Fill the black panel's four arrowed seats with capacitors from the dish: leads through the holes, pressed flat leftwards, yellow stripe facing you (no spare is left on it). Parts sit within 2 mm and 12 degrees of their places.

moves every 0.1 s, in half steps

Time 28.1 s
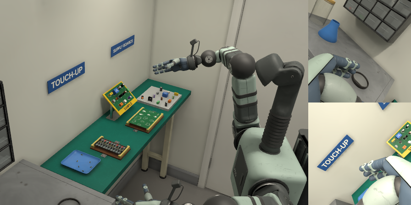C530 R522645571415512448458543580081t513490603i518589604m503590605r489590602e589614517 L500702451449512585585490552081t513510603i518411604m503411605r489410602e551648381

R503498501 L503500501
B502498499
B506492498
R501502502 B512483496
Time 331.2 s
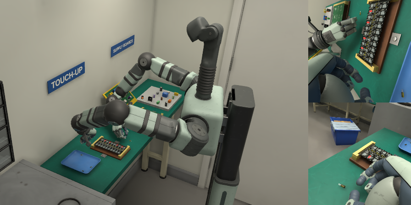C530 R490760605557581486476500403004t514527590i515551592m506536562r492534555e510668642 L443745573465591520439494421005t515473591i515448591m505464562r492466555e484659501

R521508488500496500500
R520508487500496500500
R518508488500496500500
R513510491
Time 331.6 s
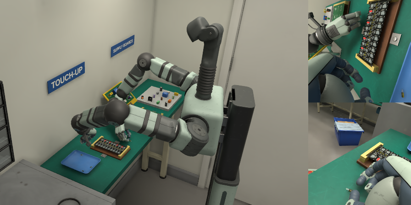C530 R494762603557581488479500402004t514527590i515551592m506536562r492534555e509668639 L443745573465591520439494421005t515473591i515448591m505464562r492466555e484659501

R507510496
R502508499
R500506500
hold
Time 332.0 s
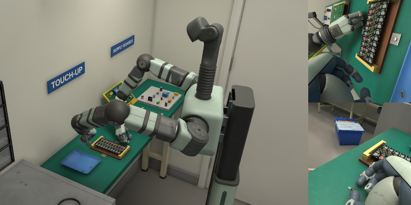C530 R494765602557581488479500402004t514527590i515551592m506536562r492534555e509669639 L443745573465591520439494421005t515473591i515448591m505464562r492466555e484659501

hold
hold
R504498499
R504496499
R502498499
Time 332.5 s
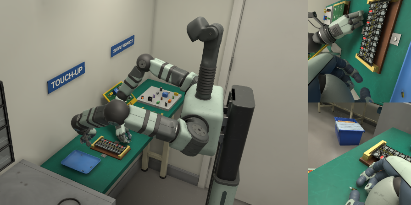C530 R495764602557581488479500402004t514527590i515551592m506536562r492534555e509669639 L443745573465591520439494421005t515473591i515448591m505464562r492466555e484659501

R502500499
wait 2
Rt500503500i500496500
Rt500505500i500495500
Ri500494500
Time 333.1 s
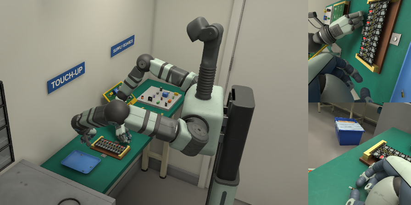C530 R495765602557581488479500402000t514529590i515548592m506536562r492534555e509669639 L443745573465591520439494421005t515473591i515448591m505464562r492466555e484659501

Rt500504500i501494499
Rt500503500
Rt500503500
Rt500501499
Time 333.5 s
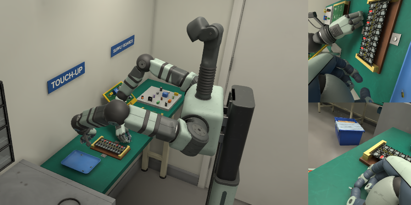C530 R495765602557581488479500402000t514532591i516544592m506536562r492534555e509669639 L443745573465591520439494421005t515473591i515448591m505464562r492466555e484659501

Rt501502498i501497498m500500498r500500498
Rt501503498i501496498m500500497
Rr500500497
Rm500500497
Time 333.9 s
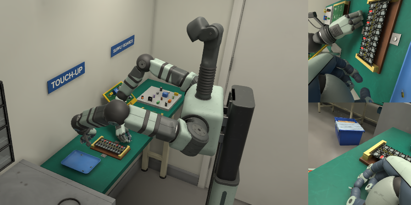C530 R495765602557581488479500402000t515532591i517544592m506536560r492534553e509669639 L443745573465591520439494421005t515473591i515448591m505464562r492466555e484659501

Rr500500498
R503494501r500501498
R503488501
R502482499
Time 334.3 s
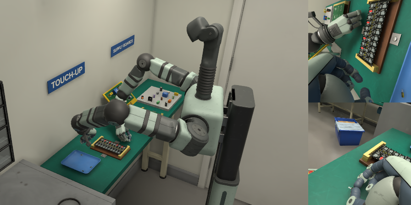C530 R495763602557581488479500402000t515532591i517544592m506536558r492535550e509668639 L443745573465591520439494421005t515473591i515448591m505464562r492466555e484659501

R502482499
R502490499
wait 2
Rm500501499
hold
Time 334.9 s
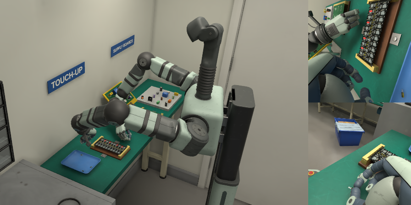C530 R495762602557581488479500402000t515532591i517544592m506536557r492535550e509667639 L443745573465591520439494421005t515473591i515448591m505464562r492466555e484659501

R502506499
R502512499
R502512499
R502508499
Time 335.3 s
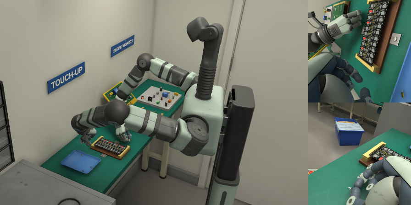C530 R495764602557581488479500402000t515532591i517544592m506537557r492535550e509668639 L443745573465591520439494421005t515473591i515448591m505464562r492466555e484659501

R502506499
hold
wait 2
Rt500502499i500499499
Rt499500500i500499500
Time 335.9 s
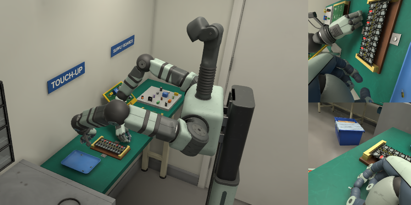C530 R494765602557581488479500402000t515532591i517544592m506537557r492535550e509669639 L443745573465591520439494421005t515473591i515448591m505464562r492466555e484659501

Rt500499500i500501500
hold
Rt500498500i500502500
Rt500495500i499507500m500500503r500499502
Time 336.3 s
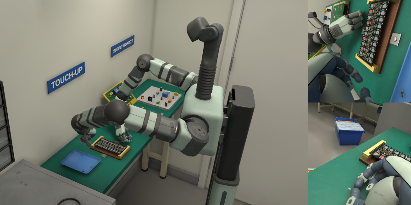C530 R494765602557581488479500402000t515531591i517545592m506537557r492535550e509669639 L443745573465591520439494421005t515473591i515448591m505464562r492466555e484659501

Rm500499504r500499504
Rt500498500m500500504
Ri499502500m500500503r500500503
hold
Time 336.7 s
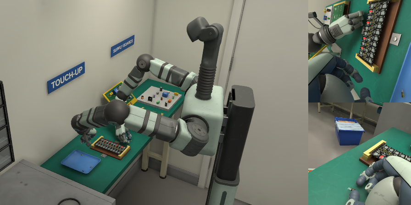C530 R494765602557581488479500402004t514527591i515551592m506537562r492534555e509669639 L443745573465591520439494421005t515473591i515448591m505464562r492466555e484659501

hold
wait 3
R504492499
R501484502
R483478511
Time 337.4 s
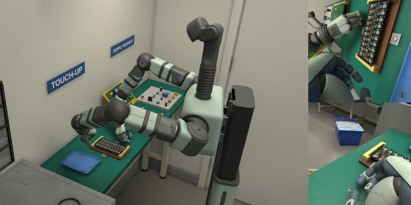C530 R494763603557581488479500402004t514527591i515552592m506537562r492534555e509668639 L443745573465591520439494421005t515473591i515448591m505464562r492466555e484659501

R468474521
R476482518
R493494507
hold
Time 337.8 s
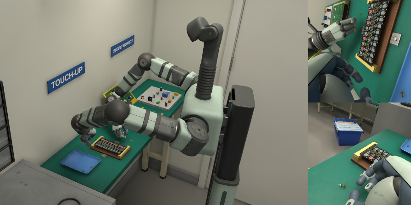C530 R490760606557581488479500402004t514527591i515552592m506537562r492534555e510668641 L443745573465591520439494421005t515473591i515448591m505464562r492466555e484659501

hold
R508502494500496500500
R515506490500490500500
R518508488500488500500
R516508487500490500500
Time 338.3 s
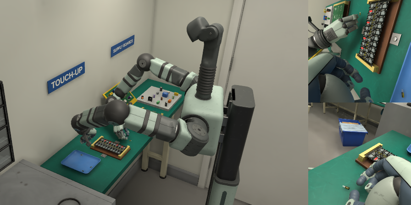C530 R492761605558581491485500401004t514527591i515552592m506537562r492534555e509668639 L443745573465591520439494421005t515473591i515448591m505464562r492466555e484659501

R516508487500490500500
R517508489500490500500
R512510492
R505510497
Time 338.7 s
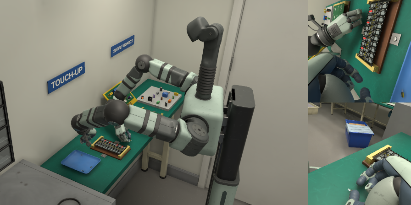C530 R495763602558581495491500400004t514527591i515552592m506537562r492534555e507669636 L443745573465591520439494421005t515473591i515448591m505464562r492466555e484659501

R502508499
R502506499
hold
hold
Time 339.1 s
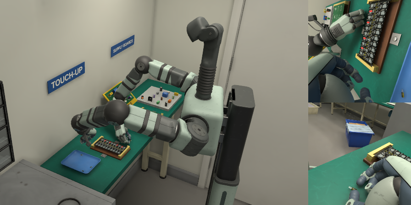C530 R495765602558581495491500400004t514527591i515552592m506537562r492534555e507671636 L443745573465591520439494421005t515473591i515448591m505464562r492466555e484659501

hold
R503496501r500500501
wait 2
R503500501
hold
R502500499
hold
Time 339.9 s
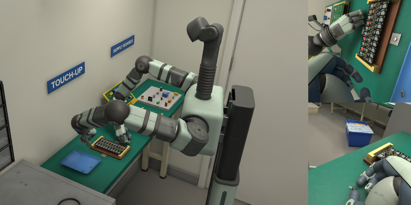C530 R495765603558581495491500400004t514527591i515552592m506537562r492534556e507670636 L443745573465591520439494421005t515473591i515448591m505464562r492466555e484659501

hold
Rt500502500i500498500
Rt500505500i501495500
Ri501495500
Rt500504500i501494500
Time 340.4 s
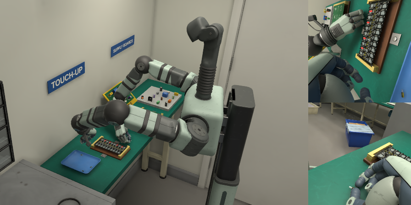C530 R495765603558581495491500400000t514532591i516547592m506537562r492534556e507670636 L443745573465591520439494421005t515473591i515448591m505464562r492466555e484659501

Rt500503499i500495499
Rt500503499i500496499
Rt500499499i500499499
Rt501502498i501497498m500500499r500500498
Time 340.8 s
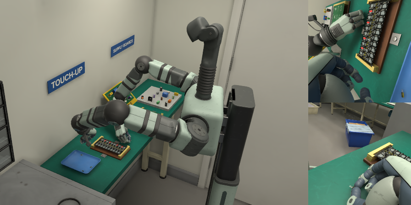C530 R495765603558581495491500400000t514532591i516545592m506537562r492534556e507670636 L443745573465591520439494421005t515473591i515448591m505464562r492466555e484659501

Rm500500497
Rr500500497
Rm500500497
Rm500500498r500500498
R503494501m500500498r500500498
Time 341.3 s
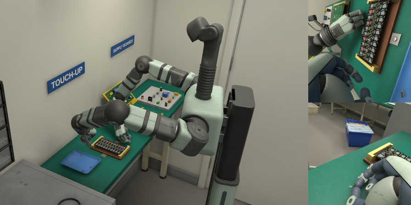C530 R495765603558581495491500400000t515532590i516544592m506537558r492534553e507670636 L443745573465591520439494421005t515473591i515448591m505464562r492466555e484659501

R502490499
R502484499
R502482499r500501499
R503488501
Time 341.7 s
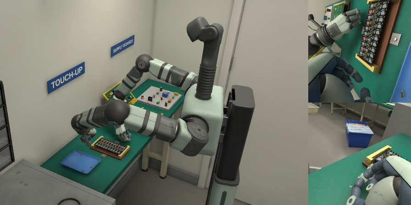C530 R495762603558581495491500400000t515532590i516544592m506537557r492534551e508668636 L443745573465591520439494421005t515473591i515448591m505464562r492466555e484659501

hold
hold
hold
R503504498
R503512498
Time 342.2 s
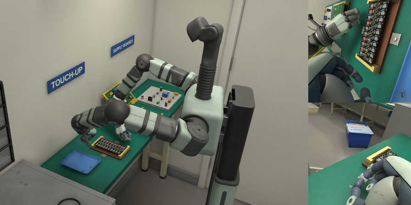C530 R495762603558581495491500400000t515532590i516544592m506537557r492535550e508668636 L443745573465591520439494421005t515473591i515448591m505464562r492466555e484659501

R502512499
R502508499
R502506499
R502504499
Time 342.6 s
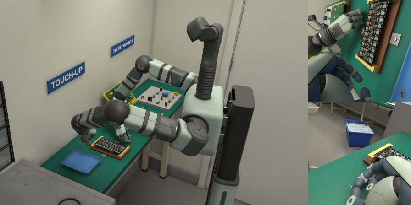C530 R495764603558581495491500400000t515532590i516544592m506537557r492535550e507670636 L443745573465591520439494421005t515473591i515448591m505464562r492466555e484659501

hold
hold
Rt500502499
Rt500501500i500499500
Rt500499500i500501500
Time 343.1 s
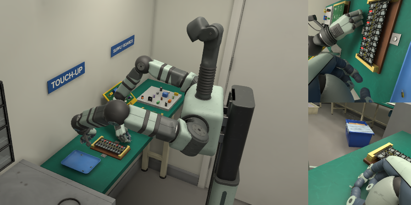C530 R495765603558581495491500400000t515532590i516544592m506537557r492535550e507670636 L443745573465591520439494421005t515473591i515448591m505464562r492466555e484659501

hold
Rt500498500i500502500
Rt500496500i499506500m500500502r500499502
Rt500495500i499506500m500500504r500499503
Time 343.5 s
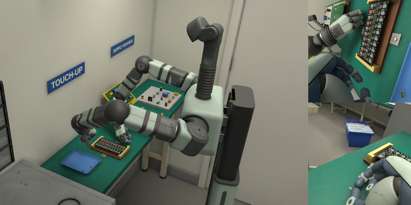C530 R495765603558581495491500400000t515531590i516546592m506537557r492535551e507670636 L443745573465591520439494421005t515473591i515448591m505464562r492466555e484659501

Rt500497500r500499504
Rm500500503
Rr500500502
hold
hold
Rm499500501
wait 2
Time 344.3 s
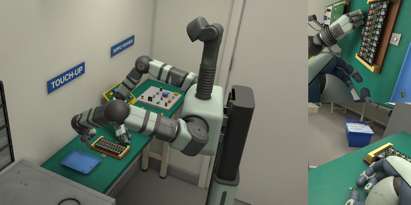C530 R495765603558581495491500400004t515527590i515551592m505537562r492534555e507670636 L443745573465591520439494421005t515473591i515448591m505464562r492466555e484659501

R502492499
R498484501
R482476509
R467474519
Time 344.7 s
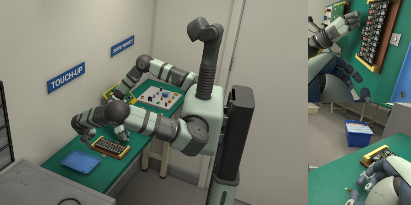C530 R492761604558581495491500400004t515527590i515551592m505537562r492534555e508669637 L443745573465591520439494421005t515473591i515448591m505464562r492466555e484659501

R474482515
hold
hold
hold
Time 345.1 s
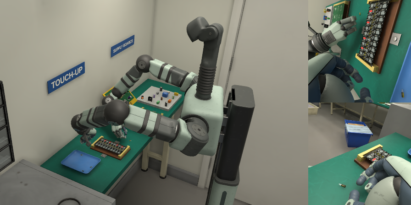C530 R489760606558581495491500400004t515527590i515551592m505537562r492534555e508670639 L443745573465591520439494421005t515473591i515448591m505464562r492466555e484659501

hold
R509504496500496500500
R516508492500492500500
R518508488500492500500
